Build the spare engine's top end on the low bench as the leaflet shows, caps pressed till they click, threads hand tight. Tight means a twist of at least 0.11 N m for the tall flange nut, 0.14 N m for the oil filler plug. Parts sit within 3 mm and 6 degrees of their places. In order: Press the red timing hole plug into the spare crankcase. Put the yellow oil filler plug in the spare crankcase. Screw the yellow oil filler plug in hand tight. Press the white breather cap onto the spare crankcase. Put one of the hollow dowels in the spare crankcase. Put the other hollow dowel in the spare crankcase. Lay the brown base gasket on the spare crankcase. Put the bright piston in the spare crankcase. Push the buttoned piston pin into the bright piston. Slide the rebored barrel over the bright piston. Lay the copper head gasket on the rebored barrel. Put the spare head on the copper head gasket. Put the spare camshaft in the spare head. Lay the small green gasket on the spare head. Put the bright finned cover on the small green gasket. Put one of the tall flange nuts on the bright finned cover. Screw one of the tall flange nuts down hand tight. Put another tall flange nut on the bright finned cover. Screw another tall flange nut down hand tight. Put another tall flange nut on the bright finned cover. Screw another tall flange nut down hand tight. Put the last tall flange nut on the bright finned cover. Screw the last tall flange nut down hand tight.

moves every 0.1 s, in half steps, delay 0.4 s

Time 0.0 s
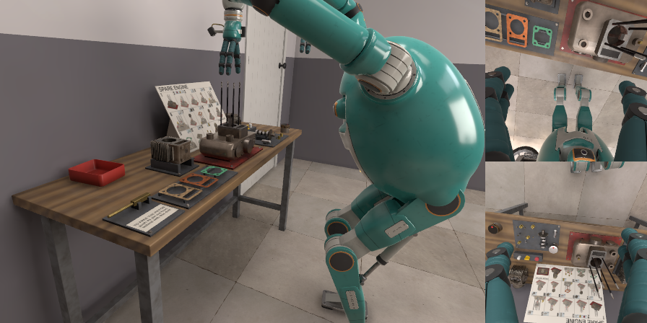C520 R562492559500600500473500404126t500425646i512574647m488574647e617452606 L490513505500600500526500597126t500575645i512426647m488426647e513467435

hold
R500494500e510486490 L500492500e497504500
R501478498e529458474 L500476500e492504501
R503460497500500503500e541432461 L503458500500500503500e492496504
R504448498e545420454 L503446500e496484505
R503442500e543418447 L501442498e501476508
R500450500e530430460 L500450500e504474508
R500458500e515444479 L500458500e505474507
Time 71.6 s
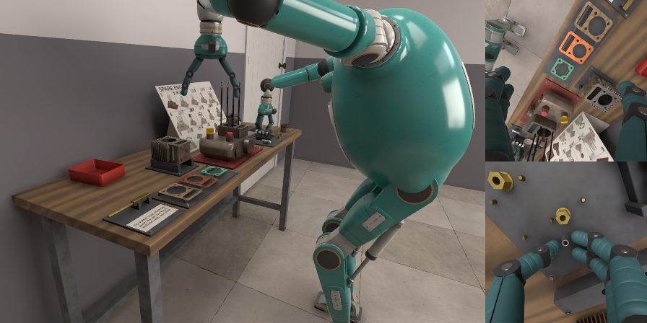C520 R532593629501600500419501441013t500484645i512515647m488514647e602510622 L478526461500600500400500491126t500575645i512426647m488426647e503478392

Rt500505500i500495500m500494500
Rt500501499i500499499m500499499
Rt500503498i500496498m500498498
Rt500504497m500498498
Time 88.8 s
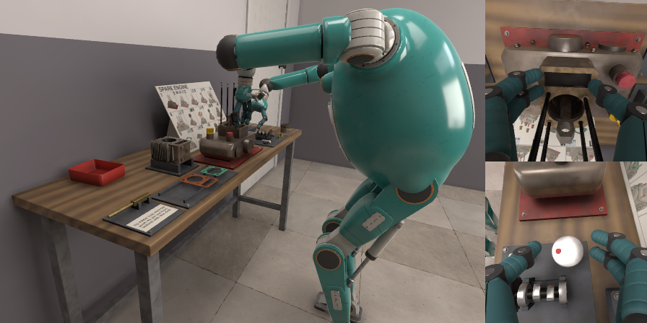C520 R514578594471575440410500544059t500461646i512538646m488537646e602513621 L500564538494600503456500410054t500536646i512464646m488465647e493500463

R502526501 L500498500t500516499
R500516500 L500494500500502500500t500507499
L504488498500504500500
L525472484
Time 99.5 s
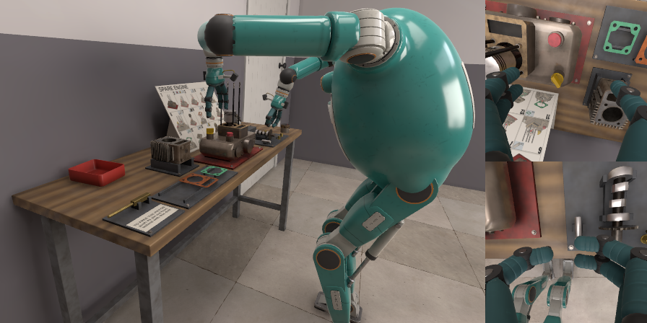C520 R535577580472596500545513588021t500478630i512517631m488516631e605497625 L477548515504600509467510406110t500564645i512437646m488438647e488491436

R513524503506524502500t500502500i500501500m500501500e532596451
R506508502e511536480
R500502500502502501500t500500501
hold
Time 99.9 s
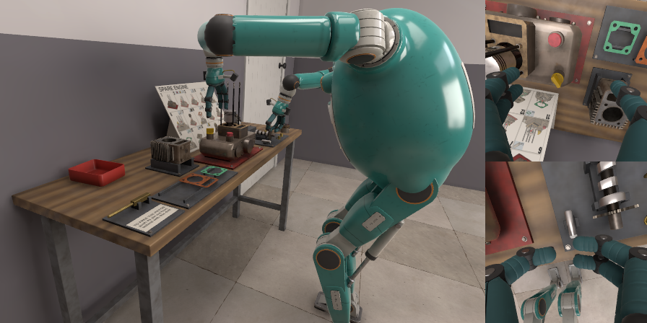C520 R537584580472596509564512576017t500481629i512515630m488515630e616531616 L477548515504600509467510406110t500564645i512437646m488438647e488491436

R497502500
R489518504e499516489
R481536508e500534474
R484538507e503536474
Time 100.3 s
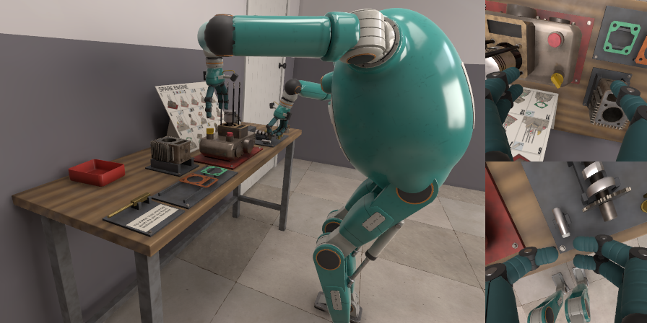C520 R539586580472595513570511571016t500483629i512516630m488515630e618536613 L477548515504600509467510406110t500564645i512437646m488438647e488491436

R491532505e504528480
R496526502500500500500e505524481
R497522500e507520482
R500514500e504512488
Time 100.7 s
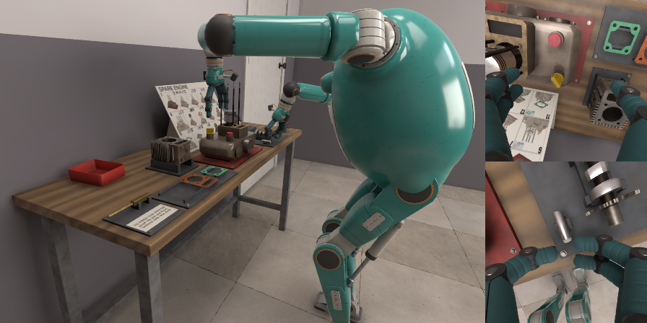C520 R536590581472595513570511571016t500483630i512516630m488516630e618541609 L477548515504600509467510406110t500564645i512437646m488438647e488491436

Re503506497
hold
hold
hold
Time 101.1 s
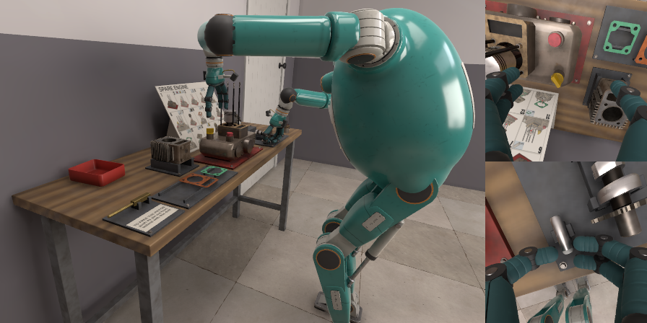C520 R535596582472595513570511571016t500483630i512516630m488516630e619545606 L477548515504600509467510406110t500564645i512437646m488438647e488491436

hold
Rt500505500i500495500m500495500
hold
Rt500505500
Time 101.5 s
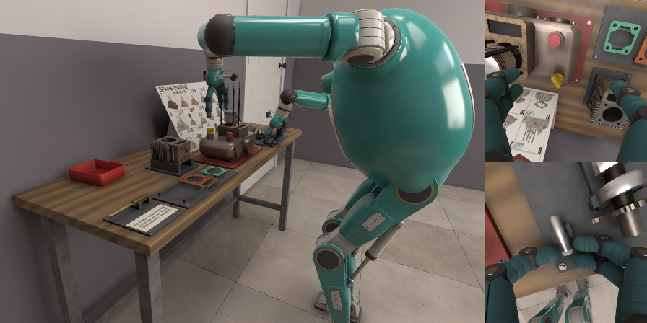C520 R535596582472595513570511571016t500483630i512516630m488516630e619545606 L477548515504600509467510406110t500564645i512437646m488438647e488491436

Rt500504500i500495500m500495500
Rt500499500i500500501m500495500
Ri500501500
Ri500501499m500495500
Rt500503498i500497498m500499499
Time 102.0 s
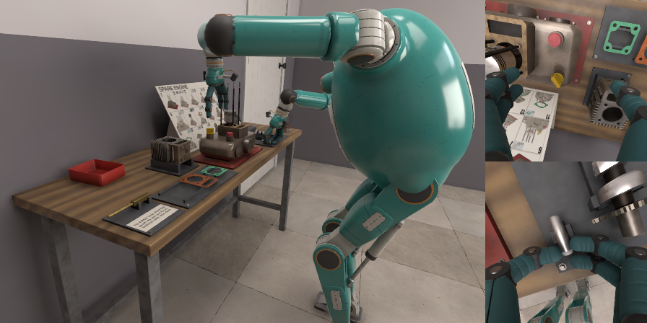C520 R535596582472595513570511571007t500487630i512512631m488511630e619545606 L477548515504600509467510406110t500564645i512437646m488438647e488491436

Rt500507497i500494498m500498498
Rt500509495i500492497m500497497
Rt500506497i500494497m500498498
Rt500503498i500494497m500500501
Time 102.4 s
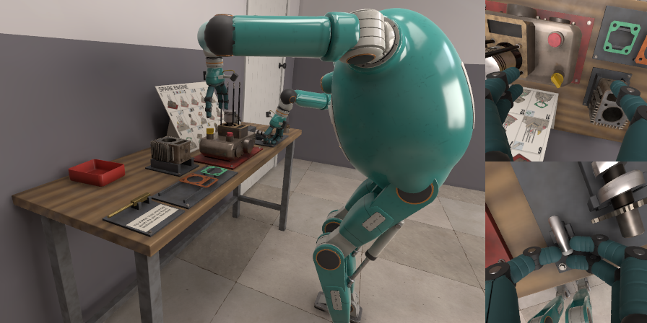C520 R535596582472595513570511571006t500486630i512512631m488506630e619545606 L477548515504600509467510406110t500564645i512437646m488438647e488491436

Rt500502499i500495498m500502501
hold
hold
R498460499e496514486
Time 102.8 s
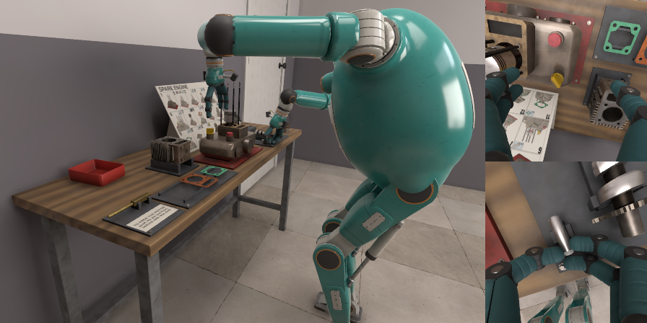C520 R535596582472595513570511571001t500489629i512512631m488504628e619545606 L477548515504600509467510406110t500564645i512437646m488438647e488491436

R493422492497500500500e487526474
R481404469480500509500t500503498i500495497e482522478
R466404447459500519500t500504498i500494497m500499500e480514484
R453412431448500523500t500505497m500498499e478516480
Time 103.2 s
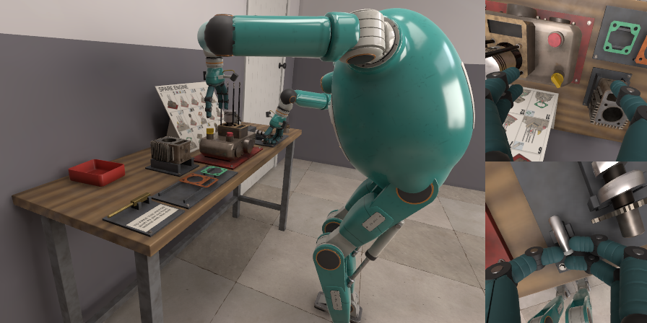C520 R535596581472595513570511571002t500489629i512511631m488505629e619545606 L477548515504600509467510406110t500564645i512437646m488438647e488491436

R446420420443500526500i500493496e474524469
R443436408442498528500i500493497e476534457
R441450401443498526500t500505497
R439464397446498523500t500506497i500492496m500499500
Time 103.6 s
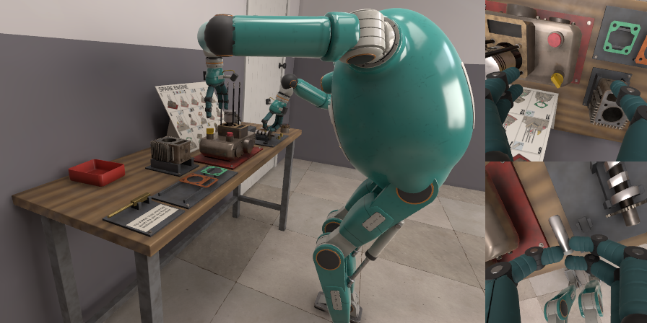C520 R530575573464593494568531566002t500489629i512511631m488505629e615550600 L477548515504600509467510406110t500564645i512437646m488438647e488491436

R439476397452498521500t500507496i500491495m500498499
R445486409472500513500
R453492428t500507496i500490495m500498499
R471496459499500502500
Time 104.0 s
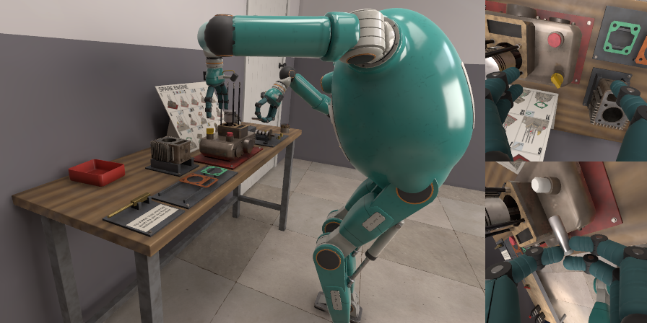C520 R517562552448575458558567546001t500489629i512511631m488504628e609559589 L477548515504600509467510406110t500564645i512437646m488438647e488491436

R489498486t500505497i500492496m500501501
Rt500503498i500493497m500503502
R502500501
hold
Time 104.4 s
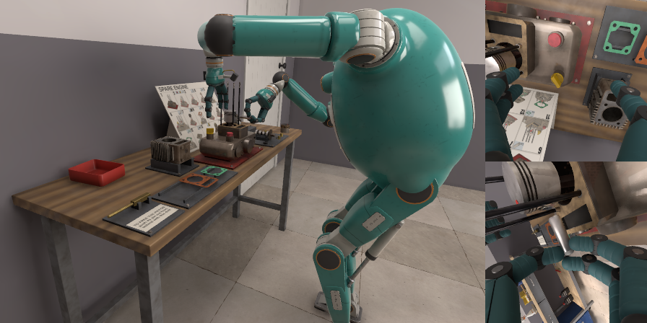C520 R507559535444562445553578534000t500489629i512511631m488502627e602562580 L477548515504600509467510406110t500564645i512437646m488438647e488491436

hold
R497500500
R493500502498498499500
R491500505
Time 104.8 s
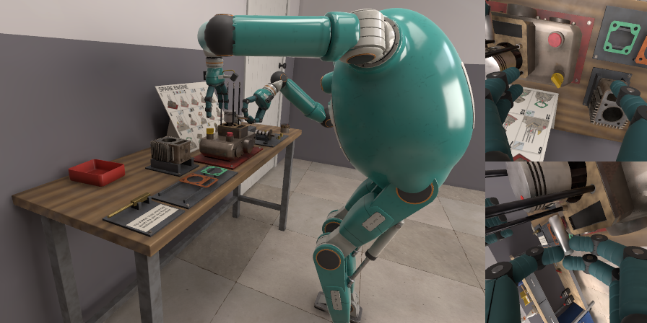C520 R506558534444562445553578534001t500489630i512511631m488504629e601562579 L477548515504600509467510406110t500564645i512437646m488438647e488491436

R489500507
R491500505
R491500505
R489500504
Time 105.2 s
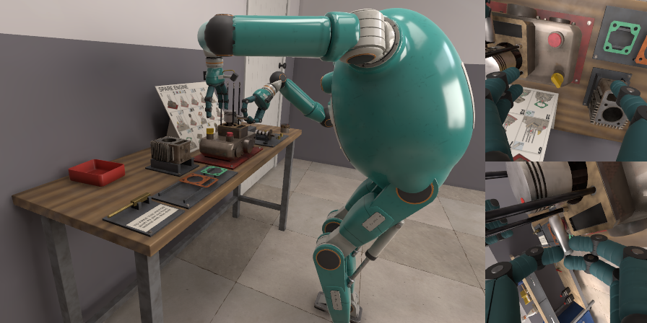C520 R504558534444562444553578534002t500489630i512511631m488504629e599562579 L477548515504600509467510406110t500564645i512437646m488438647e488491436

R489500504
R491498505
R491500505
R491500505
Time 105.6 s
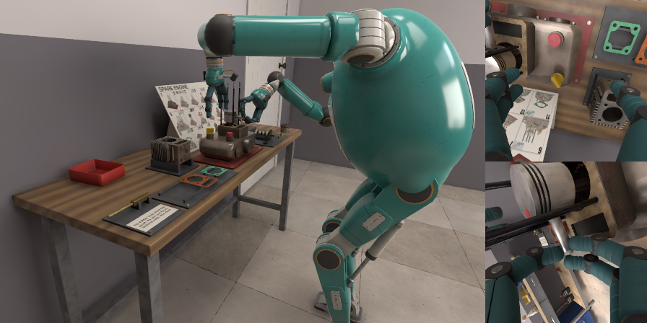C520 R502559535444562444553578534002t500489630i512511631m488504629e598561580 L477548515504600509467510406110t500564645i512437646m488438647e488491436

R491500505
R491500505
R491500505
R492500504
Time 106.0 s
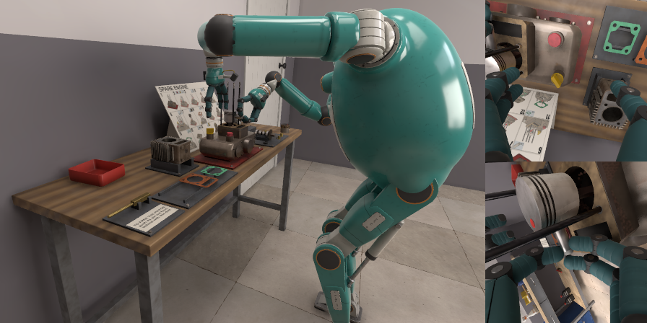C520 R500558536444562444553578534002t500489630i512511631m488504629e596560580 L477548515504600509467510406110t500564645i512437646m488438647e488491436

hold
hold
hold
Rt500502499i500496498
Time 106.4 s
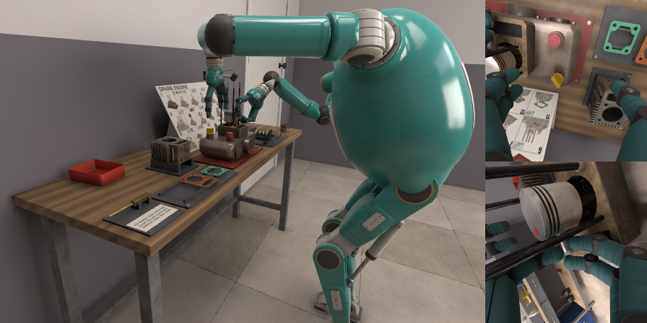C520 R498558537444562444553578534002t500489630i512511631m488504629e595560580 L477548515504600509467510406110t500564645i512437646m488438647e488491436

R502500501502498501500t500501500i500499500
Rt500499500i500501500m500502500
R503500500t500497500i500503500m500503500
R507500498t500496499i500504499m500505500
R513500497503500500500t500493500i500507500m500510501
R522498495517498511500t500488500i500511499m500516501
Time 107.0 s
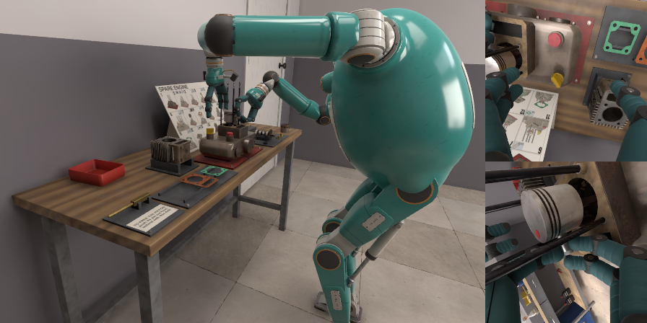C520 R498558537444562444552578535002t500489630i512511632m488504629e595559580 L477548515504600509467510406110t500564645i512437646m488438647e488491436

R528498494535496526500t500490501i500509500
R521500499560492541500
R508500509578490547500t500498500i500502500e530494524
R500502513588488548500t500500499e524492524
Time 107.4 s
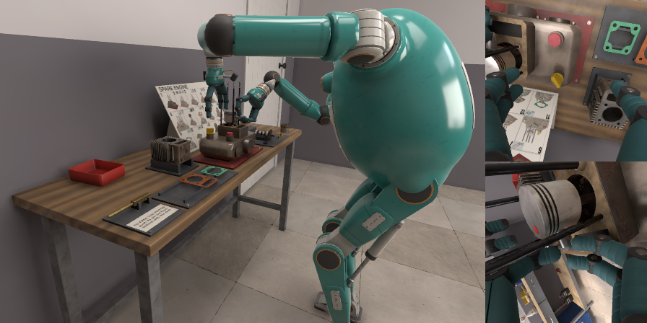C520 R500558537444563446551578536014t500483630i512517631m488511630e597560581 L477548515504600509467510406110t500564645i512437646m488438647e488491436

R499504514592490546500e519496518
R499504514593492541500e515500510
R497502513589494536500e511500506
R492500514567496526500
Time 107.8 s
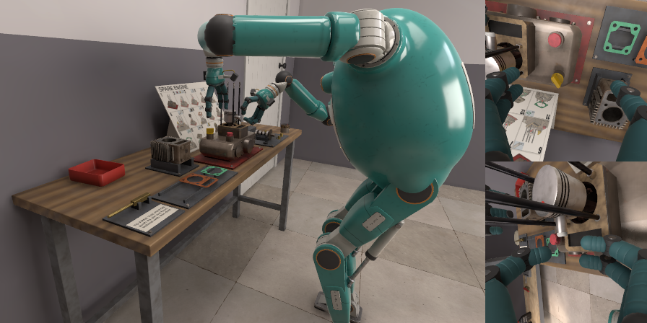C520 R503558538430563467529568567031t500475630i512524631m488522630e603560584 L477548515504600509467510406110t500564645i512437646m488438647e488491436

R484502513537498515500
R480500512515500507500
R477500512
R477500512
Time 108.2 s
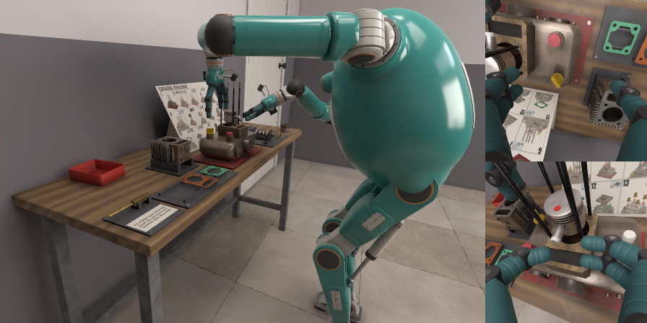C520 R502559541412547503508510599031t500475629i512524631m488523630e606559586 L477547515504600509467510406110t500564645i512437646m488438647e488491436

R478500511
R482500509
R487500507e487494507
R492500504e491494505
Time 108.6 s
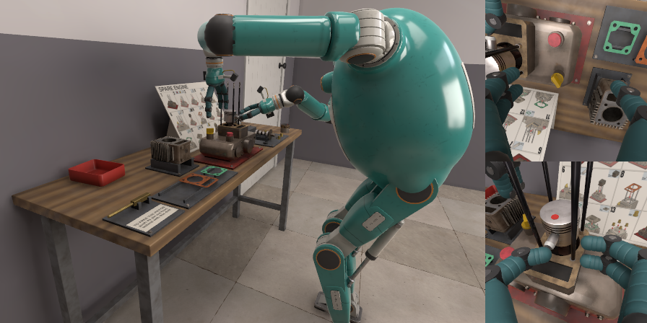C520 R498558544409542507508499600031t500475629i512524631m488523630e604559587 L477548515504600509467510406110t500564645i512437646m488438647e488491436

hold
hold
hold
R535492498t500495501i500504499m500505500 L479512491501500508500
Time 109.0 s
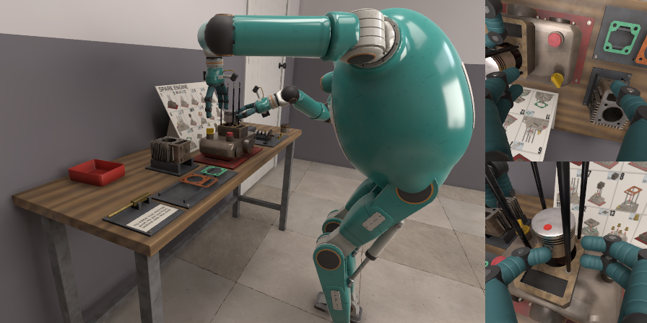C520 R495559546410542507508499600030t500476629i512524631m488523630e602558588 L477548515504600509467510406110t500564645i512437646m488438647e488491436

R571484498505498497500t500487504i500512505m500513506e539500516 L459522480505502517500
R575476512532484480500t500485510i500516514m500517514e509462556 L450528473506504521500
R557470531559466462500t500477515i500521514m500521514e466414590 L446532472507504523500
R545466546572450453500t500475512i500526510m500526510e447378607 L438536468506504528500
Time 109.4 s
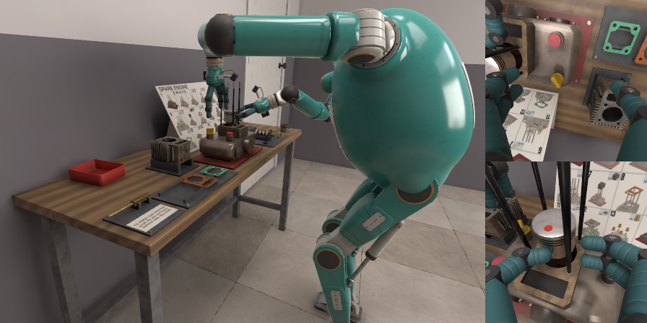C520 R495559546409542507507499600030t500476629i512524631m488523630e602557588 L477548515504600509467510406110t500564645i512437646m488438647e488491436

R538466554573442448500e452362600 L435540466506504528500
R538464559568434447500e468352587 L435536466506504528500
R538464559563430448500t500496500 L437534467506502528500
R537470563557424448500 L441536468506502528500
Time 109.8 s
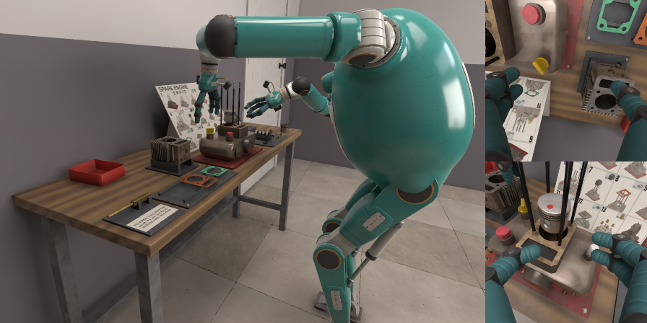C520 R510553550417555507489471595072t500455642i512544644m488544644e601543604 L465554509488598513463508407110t500564645i512437646m488438647e489493427

R534474563551418449500 L446532472504504527500
R533478565543414450500 L450528475504502524500
R533480565536412452500 L458524479503502518500
R531484564528410453500 L477514487502502510500
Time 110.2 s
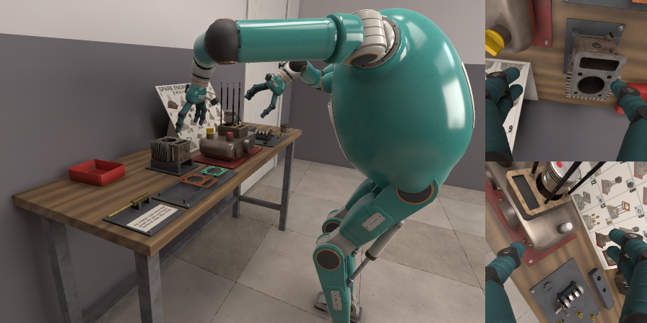C520 R518547562439579505435447554102t500440646i512559647m488559647e597514619 L451562502469593517460503409110t500564645i512437646m488438647e490497420

R529486562521410455500 L492504494
R529490562512410456500
R528490561507412459500 L500500500
R517494539501440473500
